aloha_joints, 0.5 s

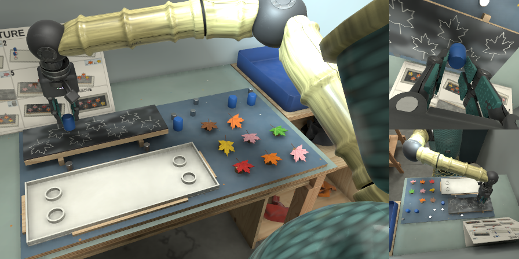R joints 114 6 74 81 101 76 -104, 805 200 133, 28 -1 -96, 5 100 1, 28. Torso joints 483. Camera 26 230 649, 69 -37 -62, -44 -89 4
[1.993, 0.096, 1.285, 1.421, 1.755, 1.332, -1.807, 0.25, 0.483]

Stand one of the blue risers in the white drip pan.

[2.034, 0.048, 1.306, 1.600, 1.761, 1.319, -1.587, 0.18, 0.483]
